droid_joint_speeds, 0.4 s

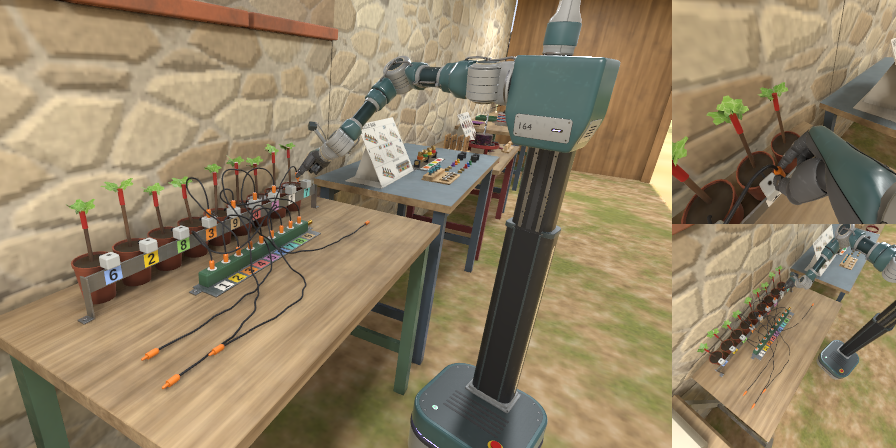R joints 80 104 -122 97 -155 65 0, 253 -721 178, 46 -47 -75, -71 -71 0, 1, tips 14 36 124, 16 59 125, 7 45 63, -10 43 56, -22 41 51. Torso joints 830. Base. Camera 1205 357 558, -68 -63 -37, -69 72 6

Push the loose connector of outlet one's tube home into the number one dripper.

[-0.22, -0.25, -0.11, -0.13, -0.40, 0.01, 0.79, 1.00, 0.000, 0.000, 0.000, 0.000, 0.000, 0.000, 0.000, 0.000, 0.000, 0.000, 0.000, 0.000, 0.000, 0.000, 0.000, 0.000, 0.000, 0.000, 0.000]
